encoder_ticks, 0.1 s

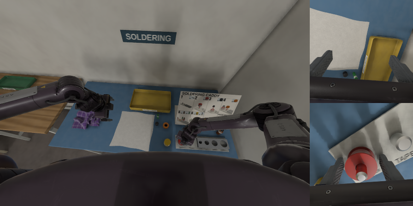R joints 60 41 -123 95 -37 -26 -11, 302 -204 24, 0 0 -100, -51 -86 0, 68. L joints 88 72 -103 129 -66 -26 52, 419 259 307, 34 0 -94, 94 0 34, 110. Torso joints 943. Base. Head 0 57. Camera 125 1 841, 54 0 -84, 0 -100 0
2727,2515,644,3125,1632,1752,1918,68,3046,2870,878,3516,1294,1747,2641,110,943,0,0,2048,2049,2700

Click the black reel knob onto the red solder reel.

2738,2527,648,3147,1618,1746,1925,68,3045,2870,878,3516,1294,1747,2641,110,943,0,0,2048,2049,2700
